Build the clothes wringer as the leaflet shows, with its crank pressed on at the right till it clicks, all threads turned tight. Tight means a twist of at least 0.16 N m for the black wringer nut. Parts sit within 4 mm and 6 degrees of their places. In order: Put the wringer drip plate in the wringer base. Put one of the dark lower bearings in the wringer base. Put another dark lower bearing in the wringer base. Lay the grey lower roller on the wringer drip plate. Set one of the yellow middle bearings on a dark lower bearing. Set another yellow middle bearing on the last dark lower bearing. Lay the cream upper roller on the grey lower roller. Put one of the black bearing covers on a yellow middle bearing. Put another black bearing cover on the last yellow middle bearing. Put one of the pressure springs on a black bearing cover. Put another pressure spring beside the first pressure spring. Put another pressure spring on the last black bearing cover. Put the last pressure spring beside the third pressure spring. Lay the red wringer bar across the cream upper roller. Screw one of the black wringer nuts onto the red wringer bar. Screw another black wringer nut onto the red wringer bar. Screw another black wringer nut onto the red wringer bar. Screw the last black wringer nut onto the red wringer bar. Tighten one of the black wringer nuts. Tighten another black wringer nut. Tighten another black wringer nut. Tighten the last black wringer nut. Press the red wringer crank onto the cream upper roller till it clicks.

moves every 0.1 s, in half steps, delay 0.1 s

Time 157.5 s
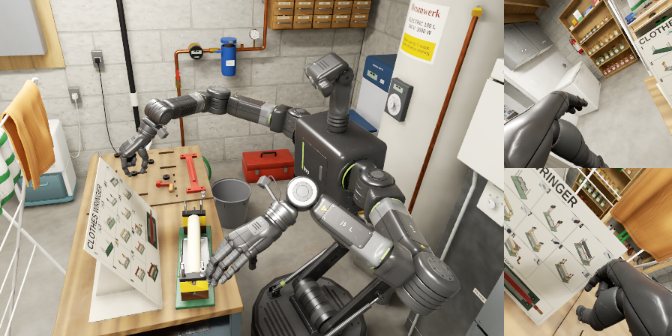C533 R408670511500600500412500453015t515526624i515568626m506543574r490540566l479539559e473634587 L497650387471594481578534553096t515512623i521394624m504394625r487393622l472396602e595642374

R477528535500504500500
R473548540500506500500
R468570548500506500500e506524517
R464584552501506502500
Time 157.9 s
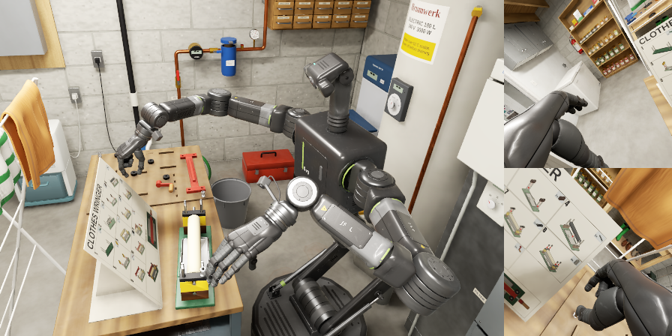C533 R401681520501600500410500457015t515526624i515568626m506543574r490540566l479539559e474639591 L497650387471594481578534553096t515512623i521394624m504394625r487393622l472396602e595642374

R464584552501506502500
R470574547500506500500
R477556535500506500500
R487532522
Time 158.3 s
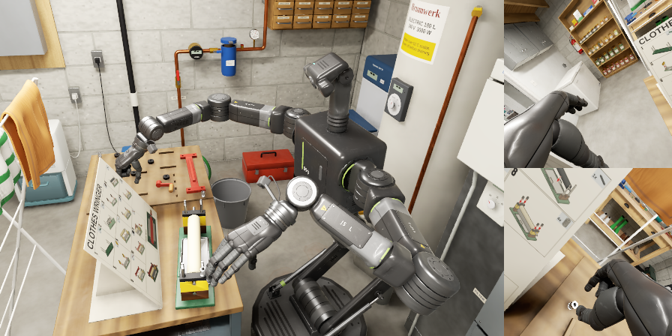C533 R394696530501600500408501461015t515526624i515568626m506543574r490540566l479539559e474645593 L497650387472594481578534552096t515512623i521394624m504394625r487393622l472396602e595642374

R496512509
hold
hold
hold
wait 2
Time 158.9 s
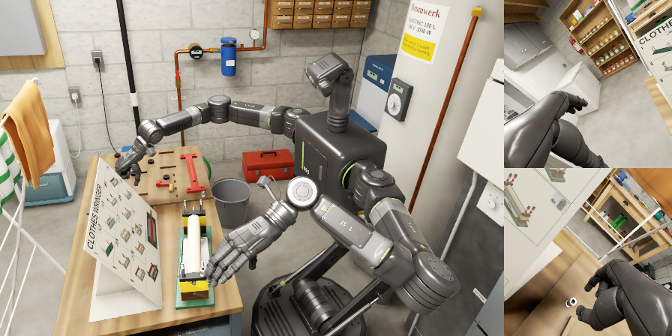C533 R393698531500600500408500461015t515526624i515568626m506543574r490540566l479539559e474646593 L497650387471594481578534553096t515512623i521394624m504394625r487393622l472396602e595642374

R503498498
hold
R502498499
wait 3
R503514501
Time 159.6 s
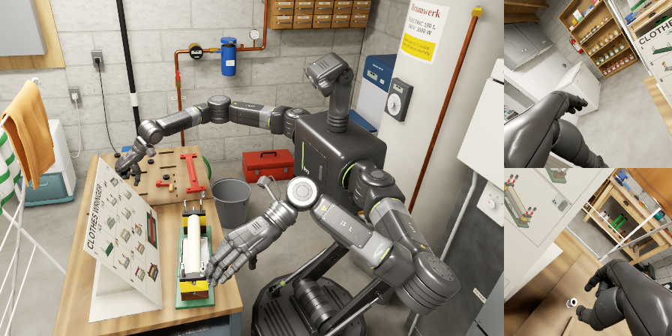C533 R393698530500600500408500461015t515526624i515568626m506543574r490540566l479539559e474646593 L497650387472594481578534553096t515512623i521394624m504394625r487393622l472396602e595642374

R503532501
R503544501
R501544502498500501500t500502501i500496500
R501536502t500504501i500494500
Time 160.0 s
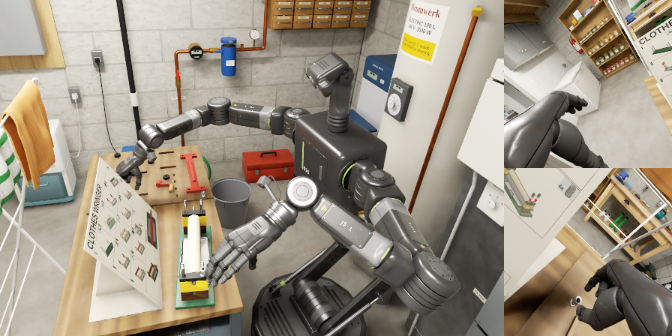C533 R394704530500600500408501461015t515526624i515568626m506543574r490540566l479539559e474648592 L497650387471594481578534552096t515512623i521394624m504394625r487393622l472396602e595642374

R501528502t500505500i500494500e498506497
R503514501t500506500i501494500
R503506501t500506500i501494500
Rt500505500i501494500
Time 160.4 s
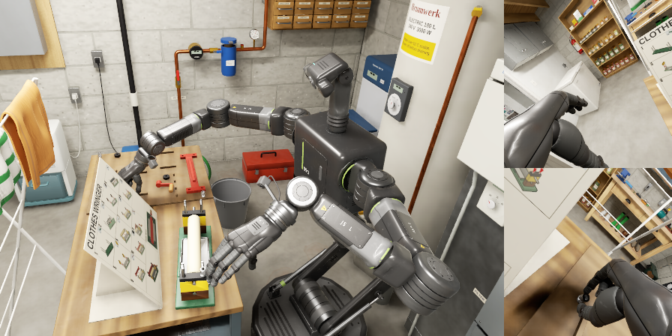C533 R394710530500600500408500461007t515530625i515562626m506543574r490540566l479539559e474650592 L497650387472594481578534553096t515512623i521394624m504394625r487393622l472396602e595642374

Ri500495500
Rt500505498i500494498m500500499r500500499
Rt501510497i501491496m500500497r500500497l500500498
R500498500i502491496l501500497
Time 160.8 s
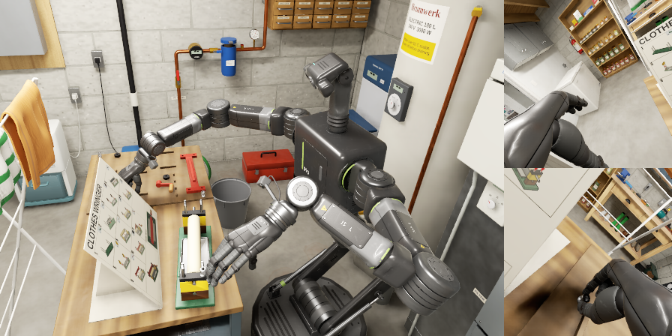C533 R394711531500600500408500461003t515533625i516558626m506544574r490540566l479539559e474650592 L497650387471594481578534552096t515512623i521394624m504394625r487393622l472396602e595642374

Rt501511497i502490497m500500497r500500497
Rm500500497r500500497l501501497
Rm500500497r500500497
Rm500500497r500500497l500500498
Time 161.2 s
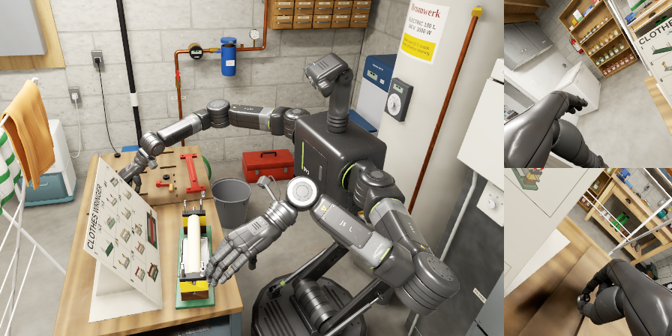C533 R393711530500600500408500461002t515534625i516558626m506544570r490540562l480539556e474650592 L497650387472594481578534552096t515512623i521394624m504394625r487393622l472396602e595642374

R503484501m500500497r500500497l500500498
R503460501
R510434489m500500497r500501498l500501498
R520414471500498500500
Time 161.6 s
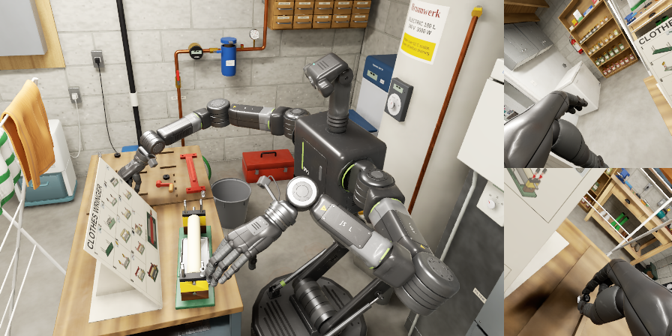C533 R394706530500600500408500461002t515534625i516558626m507544567r491540559l479540553e474648593 L497650387472594481578534552096t515512623i521394624m504394625r487393622l472396602e595642374

R528402457m500500497r499501498
R531398451500496500500e493456485
R533400450m500501498r499501499l500501499e493454481
R531404451500496500500e493458476
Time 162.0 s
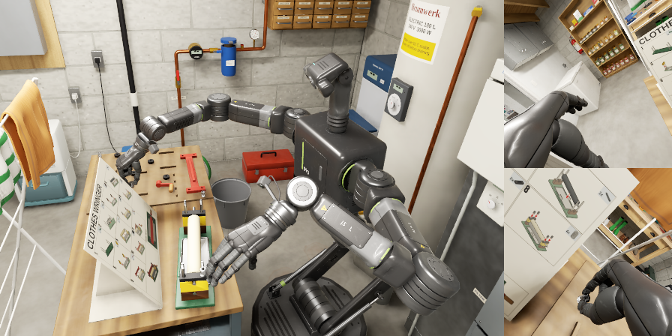C533 R398689523500600499408500460002t515534625i516558626m507544564r490541557l479540552e474642591 L497650387471594481578534553096t515512623i521394624m504394625r487393622l472396602e595642374

R530420456
R526446463500496500500r500502499l500501499
R525468461
R528484455500496500500
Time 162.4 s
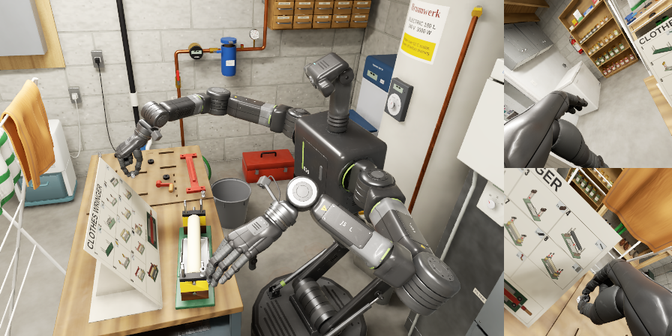C533 R404673513500600499409499458003t515534625i516558626m507545563r490542556l478542551e473635588 L497650387471594481578534553096t515512623i521394624m504394625r487393622l472396602e595642374

R538492439500496500500
R551496422500494500500e488486458
R559496408500494500500
R560494403500494500500
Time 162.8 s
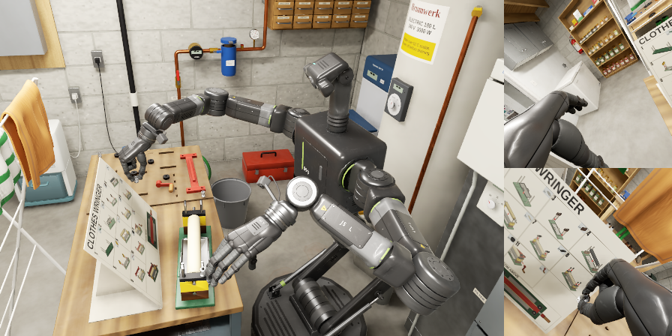C533 R412671501500600500411500455003t515534625i516558626m507545563r490543556l478542551e471633581 L497650387472594481578534553096t515512623i521394624m504394625r487393622l472396602e595642374

R562498401499494498500
R562498401500492500500e491490431
R563498403500492500500e494488429
R563496403500492500500e497488422
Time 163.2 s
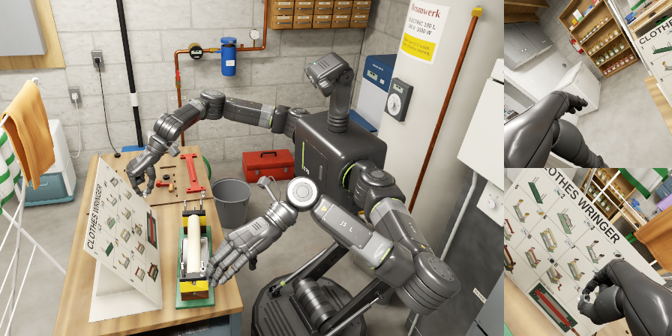C533 R425671478500600500413500450003t515534625i516558626m507545563r490543556l478542551e468631565 L497650387472594481578534553096t515512623i521394624m504394625r487393622l472396602e595642374

R561494404498494501500e500492420
R561494404498494501500e505494415
R561496404497494499500e509496415
R561498404500492500500e515494409
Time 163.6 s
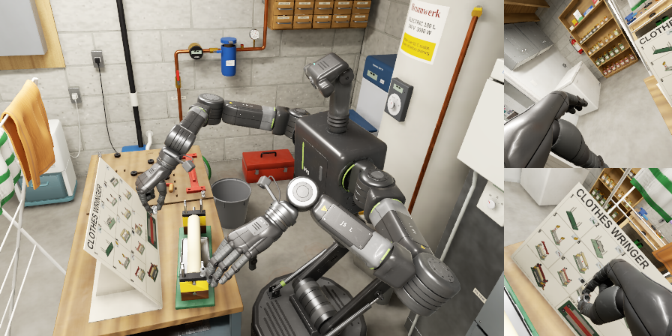C533 R438670457500600500416500446003t515534625i516558626m507545563r490543556l478542551e469629548 L497650387471594481578534553096t515512623i521394624m504394625r487393622l472396602e595642374

R561496404500492500500e521492408
R563496403500492500500e527496406
R560496407498494501500e532498410
R558498411498494501500e537500414
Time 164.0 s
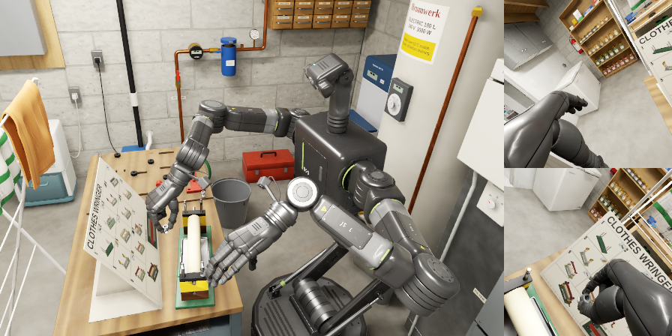C533 R449670439500600500418500442003t515534625i516558626m507545563r490543556l478542551e473628533 L497650387471594481578534553096t515512623i521394624m504394625r487393622l472396602e595642374

R551498422e538502423
R539496441498496501500e532500438
R523496465
R511496487
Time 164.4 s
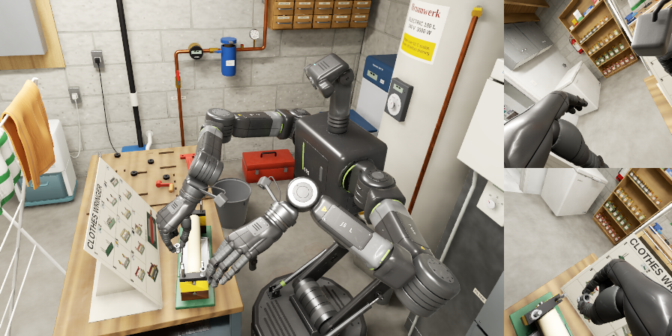C533 R460670422500600500420500440003t515534625i516558626m507545563r490543556l478542551e480628518 L497650387472594481578534553096t515512623i521394624m504394625r487393622l472396602e595642374

hold
hold
hold
hold
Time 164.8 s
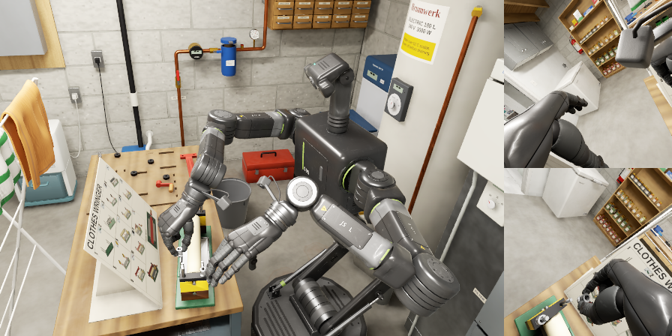C533 R461670420500600499421499439003t515534625i516558626m507545563r490543556l478542551e481628516 L497650387471594481578534552096t515512623i521394624m504394625r487393622l472396602e594642374

hold
R500498504
hold
R501498506
hold
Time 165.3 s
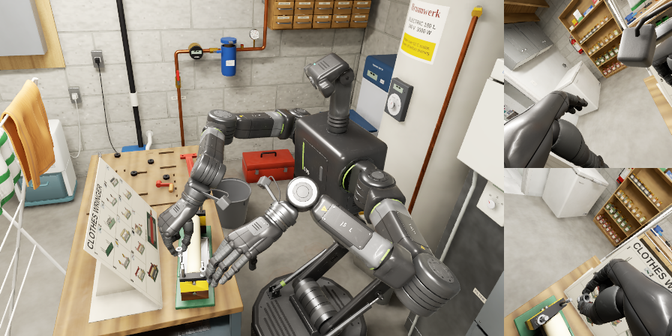C533 R461670420500600499421499439003t515534625i516558626m507545563r490543556l478542551e481628516 L497650387471594481578534553096t515512623i521394624m504394625r487393622l472396602e595642374

hold
R501496502
R503498501t502510497
R507504493
R512512488
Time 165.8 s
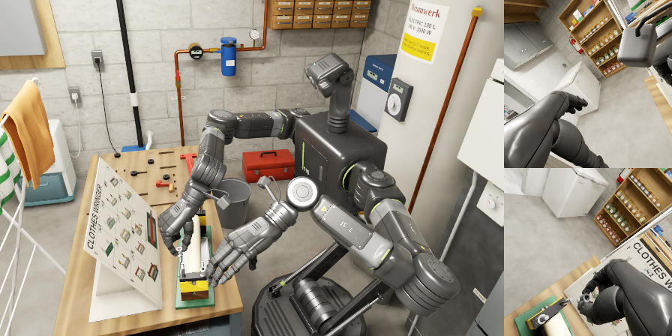C533 R461670420500600499421499439003t515534625i516558626m507545563r490543556l478542551e481628516 L497650387471594481578534553096t515512623i521394624m504394625r487393622l472396602e595642374

R512516488
R507516496
R503512501500498500500
R500510504
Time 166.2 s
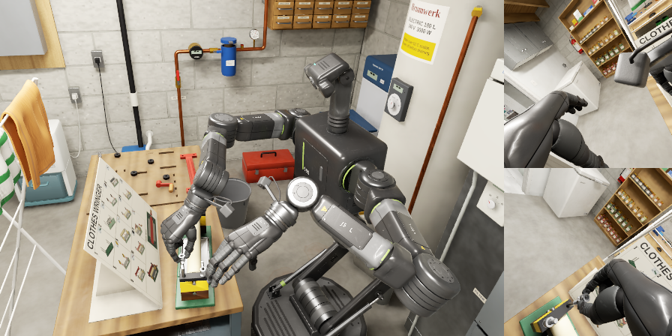C533 R463674418500600499421499439003t516534625i516558626m507545563r490543556l478542551e482630514 L497650387471594481578534553096t515512623i521394624m504394625r487393622l472396602e595642374

R500510504500500500500
R501510502
R501506502
hold
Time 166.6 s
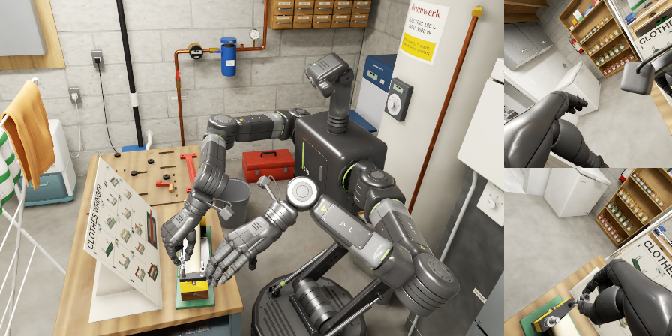C533 R463676418500600500421500439003t516534625i516558626m507545563r490543556l478542551e482631514 L497650387471594481578534552096t515512623i521394624m504394625r487393622l472396602e595642374

hold
hold
R502510503
R502526503
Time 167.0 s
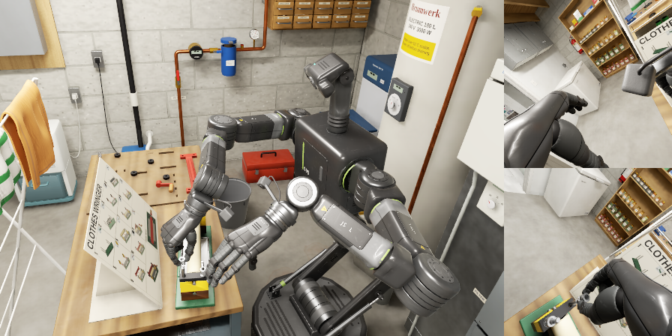C533 R463677418500600500421500439003t516534625i516558626m507545563r490543556l478542551e482632514 L497650387471594481578534553096t515512623i521394624m504394625r487393622l472396602e595642374

R501540502
R501542502
R502534503
R502524503t501507498i501492497
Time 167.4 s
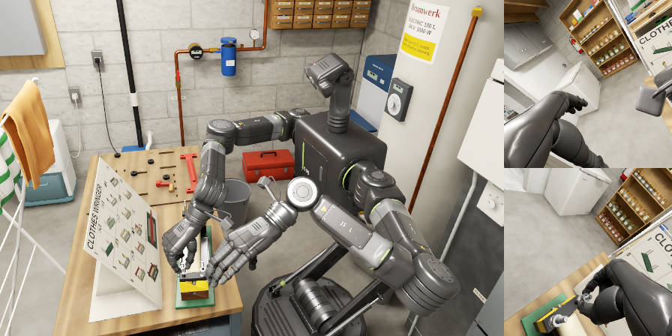C533 R463685418500600500421500439003t516534625i516558626m507545563r490543556l478542551e481636514 L497650387471594481578534553096t515512623i521394624m504394625r487393622l472396602e595642374

R501512502t500502499i500497499
Rt500499500i500501500
Rt500499500i500502500
R502498503t500499500i500502500
